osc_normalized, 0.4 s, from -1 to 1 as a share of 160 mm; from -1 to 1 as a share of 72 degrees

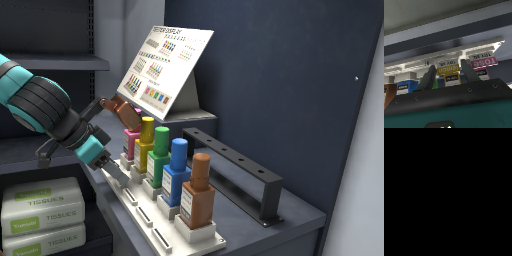R 604 -57 840, 62 26 -74, -39 92 0, 60. Camera 650 -708 1165, 17 94 -31, 99 -15 9

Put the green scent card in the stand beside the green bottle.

[-0.032, 0.068, 0.486, 0.000, 0.000, 0.000, -0.09]
